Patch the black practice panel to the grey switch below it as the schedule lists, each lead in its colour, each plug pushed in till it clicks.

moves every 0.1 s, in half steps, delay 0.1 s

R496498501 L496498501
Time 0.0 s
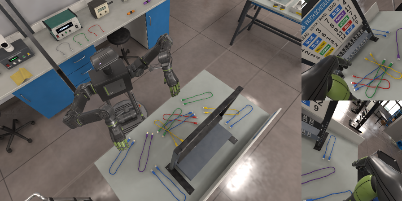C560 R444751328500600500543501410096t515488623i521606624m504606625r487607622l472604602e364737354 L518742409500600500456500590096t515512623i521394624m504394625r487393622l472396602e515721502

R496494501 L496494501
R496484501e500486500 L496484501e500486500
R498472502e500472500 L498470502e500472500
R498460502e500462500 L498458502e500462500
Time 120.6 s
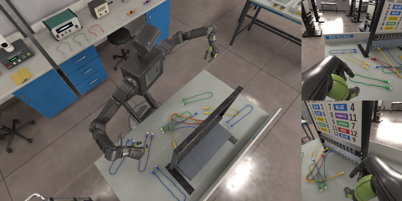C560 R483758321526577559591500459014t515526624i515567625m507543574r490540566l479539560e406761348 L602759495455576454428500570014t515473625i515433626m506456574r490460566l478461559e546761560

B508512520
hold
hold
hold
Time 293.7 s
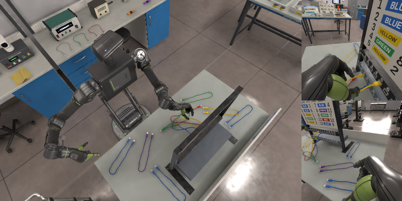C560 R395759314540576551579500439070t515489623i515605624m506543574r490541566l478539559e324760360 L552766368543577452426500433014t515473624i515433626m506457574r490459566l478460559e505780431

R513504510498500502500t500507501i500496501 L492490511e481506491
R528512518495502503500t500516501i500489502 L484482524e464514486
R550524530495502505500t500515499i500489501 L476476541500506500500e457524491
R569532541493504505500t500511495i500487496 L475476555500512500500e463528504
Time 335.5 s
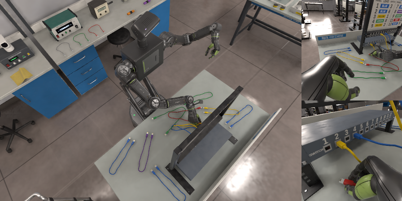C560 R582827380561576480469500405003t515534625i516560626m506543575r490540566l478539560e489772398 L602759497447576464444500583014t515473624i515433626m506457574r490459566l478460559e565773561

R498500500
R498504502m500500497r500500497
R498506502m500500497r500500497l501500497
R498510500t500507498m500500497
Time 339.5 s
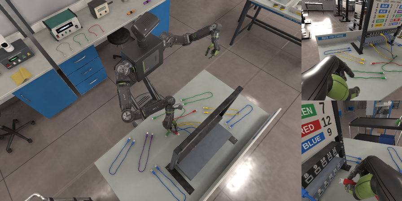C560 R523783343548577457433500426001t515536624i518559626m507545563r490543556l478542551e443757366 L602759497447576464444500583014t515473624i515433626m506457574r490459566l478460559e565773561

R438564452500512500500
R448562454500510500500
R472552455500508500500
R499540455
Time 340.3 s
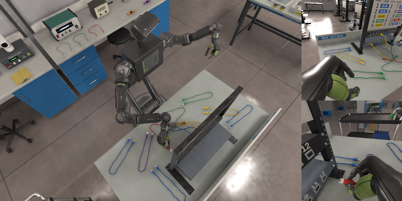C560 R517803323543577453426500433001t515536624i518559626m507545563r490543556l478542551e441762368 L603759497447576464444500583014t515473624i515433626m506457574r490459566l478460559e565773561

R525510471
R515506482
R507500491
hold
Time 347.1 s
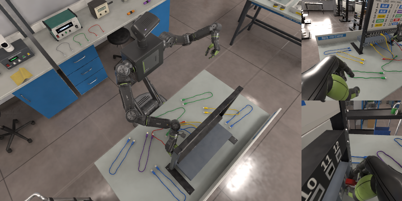C560 R528805312542577452421504438008t515531624i515563626m507543570r490540564l478540558e454762370 L602759497447576464444500583014t515474624i515433626m506457574r490459566l478460559e565773561

R496492501m500500502r500500502
R491484505t500496500i499504499m500500502r500500501
R484474514m500500502l501499501
R474464526500498500500
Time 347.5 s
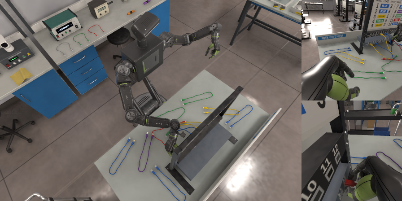C560 R527802314542576452421504438012t515528624i515566625m506544573r490540566l478539559e452761369 L603759497447576464444500583014t515473624i515433626m506457574r490459566l478460559e565773561

R459460540498496502500i500502500
R448460551497494504500e441488487
R443460558497492504500e437486488
R445462556497492504500e445486492
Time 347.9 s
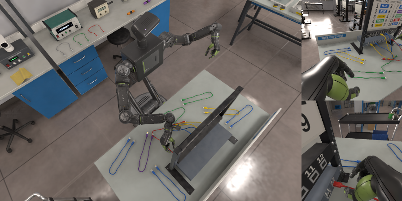C560 R517794324543576452424502435014t515527624i515567625m506544574r490540566l479539560e440759366 L602759497447576464444500583014t515473624i515433626m506457574r490459566l478460559e565773561

R459474542
R474484526500496502500
R488492512
hold
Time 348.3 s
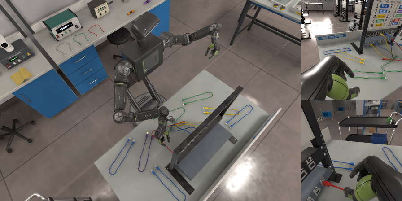C560 R511790331544577453426500432014t515527624i515567625m506544574r490540566l479539560e434757366 L602759497447576464444500583014t515473624i515433626m506457574r490459566l478460559e565773561

hold
hold
R496494512500496500500
R494488527500492500500
R494480552500484500500
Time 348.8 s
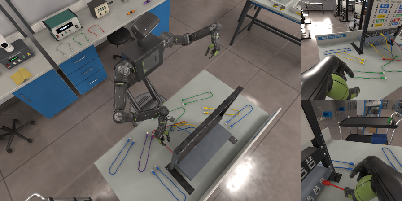C560 R511789333544577454428500431014t515527624i515567625m506544574r490540566l479539560e433757366 L603759497447576464444500583014t515473624i515433626m506457574r490459566l478460559e565773561

R495476570500478500500
R498478583500472500500e484496500
R501482587500470498500e488494498
R507494588500468498500e496500501
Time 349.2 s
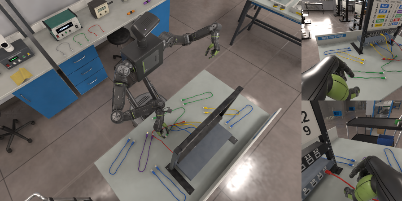C560 R511785348552577462441500419014t515527624i515567625m506544574r490540566l479539560e429756366 L602759497447576464444500583014t515473624i515433626m506457574r490459566l478460559e565773561

R513506587500466500500
R515512585500464500500
R517514586502464500500
R522522580502466500500
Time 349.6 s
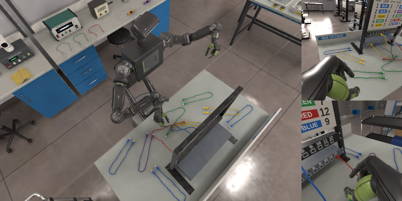C560 R515786368560576476463499407014t515527624i515567625m506544574r490540566l479539560e430759367 L603759497447576464444500583014t515473624i515433626m506457574r490459566l478460559e565773561

R528532571500466500500e515518506
R535546560500466498500e513516506
R543556549500466500500
R548564542500466500500
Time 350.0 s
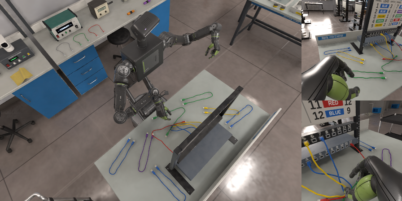C560 R522795383564577492488500401014t515527624i515567625m506544574r490540566l479539560e434764369 L602759497447576464444500583014t515473624i515433626m506457574r490459566l478460559e565773561

R549566534500468500500
R546566519502472500500e511516508
R542562502500478498500e509508505
R535556485500484498500
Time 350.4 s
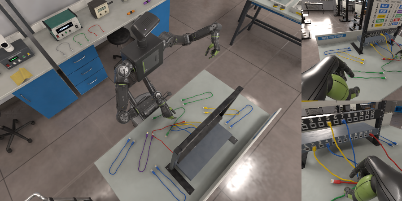C560 R533809390564577506510500400014t515527624i515567625m506544574r490540566l479539560e437768371 L602759497447576464444500583014t515473624i515433626m506457574r490459566l478460559e565773561

R528550476500490500500
R518536476500494500500
R511520483
R503508490
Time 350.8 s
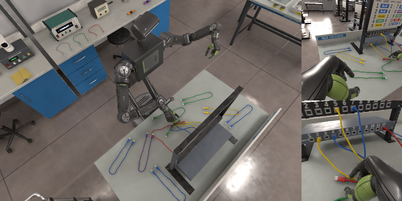C560 R539819386563577511517500401014t515527624i515567625m506544574r490540566l479539560e438769372 L602759497447576464444500583014t515473624i515433626m506457574r490459566l478460559e565773561

hold
R498498500
hold
R500498500
R508502499500498500500t501504499i501496499l500500499
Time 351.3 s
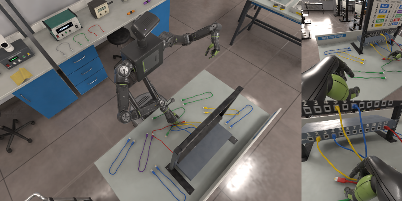C560 R540820385563577511517500401014t515527624i515567625m506544574r490540566l479539560e438770372 L602759497447576464444500583014t515473624i515433626m506457574r490459566l478460559e565773561

R518506499498496500500t500501500i500498500l500501500
R535512497494494497500t501505499i501496499m500500499r500500499l500500499
R547516497492492497500t501510498i501491498m500500497r500500497l500501498e540508506
R545520497492492499500t502515496i502486496l501500497e541506508
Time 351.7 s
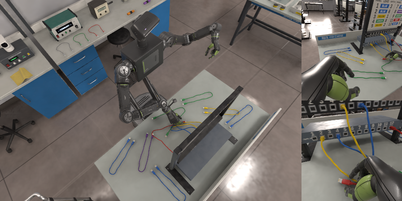C560 R547823385564576511521496402006t516532623i516562624m506544573r490540565l479539559e444771373 L602759497447576464444500583014t515474624i515433626m506457574r490459566l478460559e565773561

R537518497492494499500t500498501i499502501m500500501r500500501l500500501e533508509
R520520499t499491503i498508503l500500502
R506520499i498511503l500500502
R500516500m500500501
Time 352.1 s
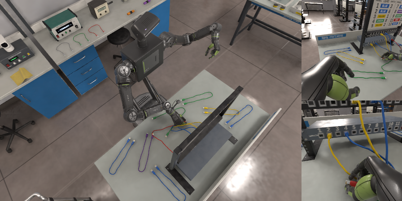C560 R553827384564576510524493403008t516531624i515564625m506544574r490540566l479539559e449773375 L602759497447576464444500583014t515473624i515433626m506457574r490459566l478460559e565773561

R498512500
Rt497497500
R498510502t496496500
Rt495495500
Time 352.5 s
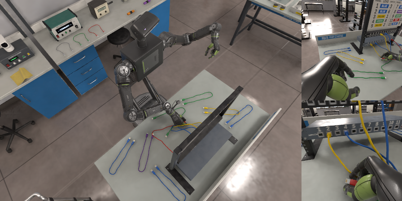C560 R553828384564576510524493403009t519531624i515566625m506544574r490540566l479539559e449774375 L602759497447576464444501583014t515473624i515433626m506457574r490459566l478460559e565773561

Rt494495501i499500500
R498508500t493494501
R496504497t492494501
R495500495t492494501
R489500494t491494501
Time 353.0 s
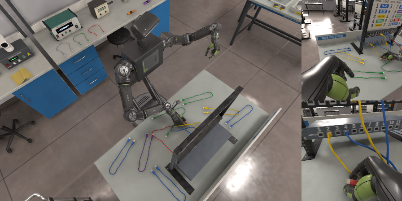C560 R553827384564576510524493403010t518530624i515565625m506544574r490540566l479539559e448773375 L602759497447576464444500583014t515474624i515433626m506457574r490459566l478460559e565773561

R483502495
R481504495
R481504495t492497500
R484504498
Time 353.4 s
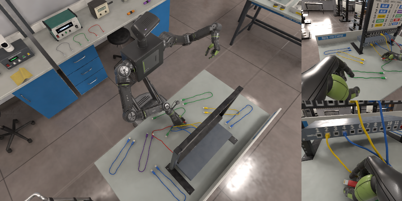C560 R551827383564576510524493403013t516527625i515565625m506544574r490540566l479539559e446773374 L602759497447576464444500583014t515474624i515433626m506457574r490459566l478460559e565773561

R488504498
hold
R492506499t493499500
hold
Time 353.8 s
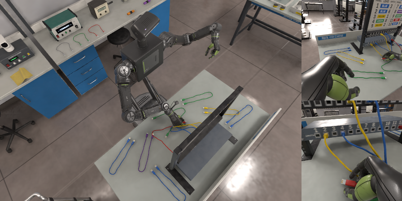C560 R550827383564576510524493403013t515527625i515565625m506544574r490540566l479539559e445773374 L602759497447576464444500583014t515473624i515433626m506457574r490459566l478460559e565773561

hold
Rt492499499
hold
R488502496t492500499
R485498494t496505500i500495500
Rt500505500i501495500
Rt502505500i501495500
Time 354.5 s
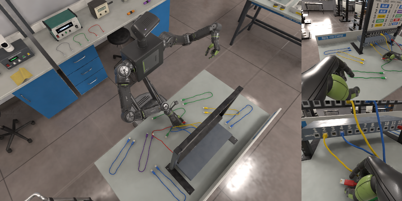C560 R549826382564576510524493403010t513529625i515563625m506544574r490540566l479539559e444772373 L602759497447576464444500583014t515473624i515433626m506457574r490459566l478460559e565773561

R496500499t502506500i501495500
Rt501505500i500495500
Rt501501500i500499500
Rt501506498i501493498m500500499r500500499
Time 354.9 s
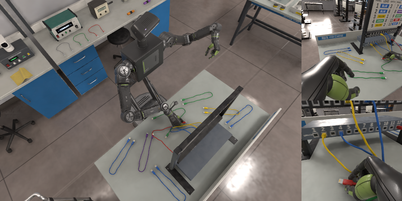C560 R548827382564577510524493403003t515533625i516560626m506544574r490540566l479539559e444772373 L602759497447576464444500583014t515473624i515433626m506457574r490459566l478460559e565773561

Rt501510497i502490497m500500497r500500497l500500497
R498498500502498500500t500508498i501492498
R498498498510498501500t500506498i501494498m500500497r500500497e501486492
R499500496518500503500m500500497r500501498l500501498
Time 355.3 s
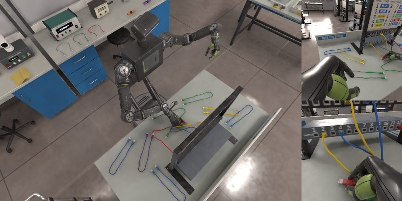C560 R548827382563577512525494403002t515534625i516559626m506544572r490540563l478539557e444771373 L602759497447576464444500583014t515473624i515433626m506457574r490459566l478460559e565773561

R498504498m500500497r500501498
R496506499502500500500
R496508501498500500500
R498512500
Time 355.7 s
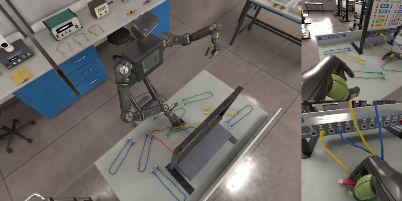C560 R548827382563576516525501403002t516534624i516559626m506544569r490541561l478540555e443771372 L602759497447576464444500583014t515473624i515433626m506457574r490459566l478460559e565773561

R498512500
Rt499507498i501493498m500500499r500501499l501500499
Rt499508498i501492498r500501498
Rt499509498i501491498m500500498l500500498
R498510502t499511497i501489497m500500498r500501498
R498506502t500516495i502484494m500500498l500501499
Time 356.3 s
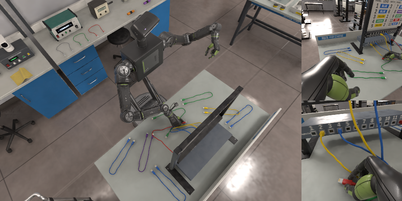C560 R548828382563576516524500403002t517534624i517558626m506544567r490542559l478540553e443771373 L602759497447576464444501583014t515473624i515433626m506457574r490459566l478460559e565773561

R498502502t500519494i503482493m500501498r500501498l500501499
R498500502m500501498l500501498
Rm500501498r499501498
Rm500500498
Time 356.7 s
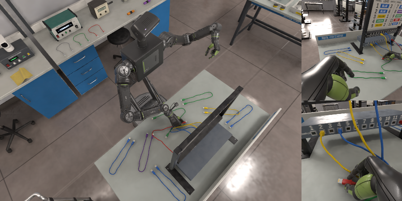C560 R548827382563576516524501403002t517535625i519558626m506545564r490543557l478542552e443771372 L603759497447576464444500583014t515473624i515433626m506457574r490459566l478460559e565773561

hold
R498498500
R498484500
R498472500t500516495i499484494r500500499
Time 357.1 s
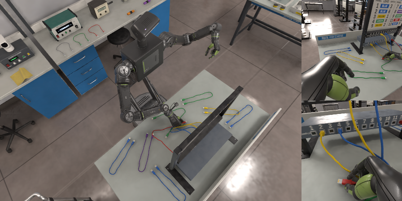C560 R548827382562576516524501403001t515535624i520558626m507545563r489543556l478542551e443770372 L603759497447576464444500583014t515473624i515433626m506457574r490459566l478460559e565773561

R498476500t500511497i498489496
Rt501509498i499491497
hold
Ri501491497m500500501r500500501
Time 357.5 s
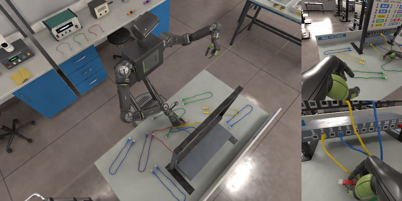C560 R548824382562576516524500403003t514534625i517558626m507545563r490543556l478542551e443769372 L602759497447576464444500583014t515473624i515433626m506457574r490459566l478460559e565773561

Rt501509497l501500501
R498496500i500492498m500500502r500499502
R498490502t501508498l501499502
R495478503m500499502e503486492
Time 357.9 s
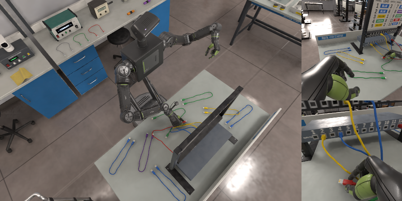C560 R548823382562576516524500403002t515535625i515559626m507545564r490542558l478541552e443769372 L602759497447576464444500583014t515473624i515433626m506457574r490459566l478460559e565773561

R484462512500506500500t501508498
R472448522500510500500
R456436534500516500500t501508498m500500501r500500501
R444432538500522500500l500500501e494494497
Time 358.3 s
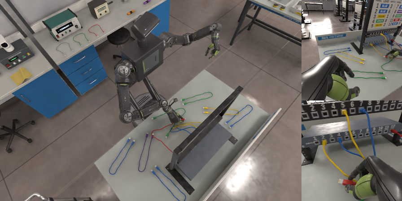C560 R543813386563576512518500402002t515534625i516559626m507544566r490542558l479541553e441767370 L602759497447576464444500583014t515473624i515433626m506457574r490459566l478460559e565773561

R436428525500526500500e495490495
R434424506500528500500e489488492
R433426490500528500500e485482490
R435430476500528500500
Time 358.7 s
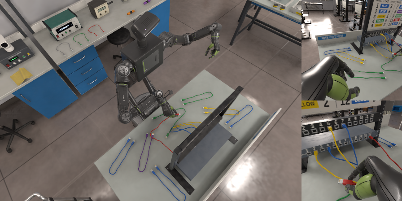C560 R529797388564576499498500400002t515534625i516559626m507544566r490542559l478541554e439764369 L602759497447576464444500583014t515474624i515433626m506457574r490459566l478460559e565773561

R439442460500532500500m500500501
R445454447500536500500t501507498i501492498r500499501
R451466436500538500500l501500501e479480491
R456470429500538500500i501493498m500500501e479476491
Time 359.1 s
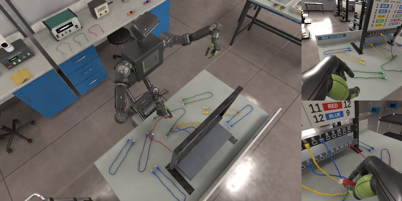C560 R518787377562576483473501404002t515534625i515559627m507544567r490541560l478540554e434760367 L602759497447576464444500583014t515473624i515433626m506457574r490459566l478460559e565773561

R465470422500538502500t501506499r500500501
R476468417500538502500t501505499i501494498m500500502r500500501l500499501
R491468412500536500500r500500502
R502468407500536500500i501495499m500500502l500499502
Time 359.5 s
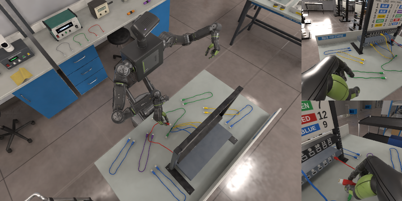C560 R513781359555577467448501415003t515534625i516559626m507544569r490541561l478540555e432756365 L602759497447576464444500583014t515474624i515433626m506457574r490459566l478460559e565773561

R510468406500536500500e531482493
R513472411500534500500t500507498i501493498e538476492
R518482420498526500500i501494498
R524496433498516500500t500505498
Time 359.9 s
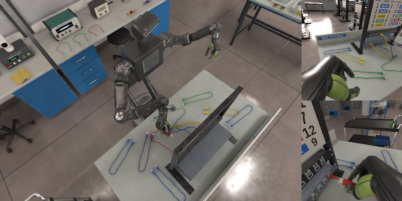C560 R516776339545577455429501430002t515534625i516559626m507544570r490541562l478539557e439752364 L603759497447576464444500583014t515473624i515433626m506457574r490459566l478460559e565773561

R533508444498508500500t501505499i501495499m500500501
R538516451t501507498i501492498
R539520455t501511497i501489496m500500499r500500499l501501499
R536518461m500500497r500500497l501501498
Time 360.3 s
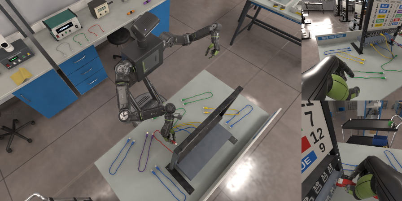C560 R524779327543577453426500433002t515534625i516559626m507544571r490541562l478539557e447753365 L602759497447576464444500583014t515474624i515433626m506457574r490459566l478460559e565773561

R527512472t501510497i502490497
R517508482t501511497i502489497m500500497r500500497l500500498e516492500
Rt501513496i502488496m500500497r500501497l500500498e508494499
Rt501509498i501491497m500500497l500501498
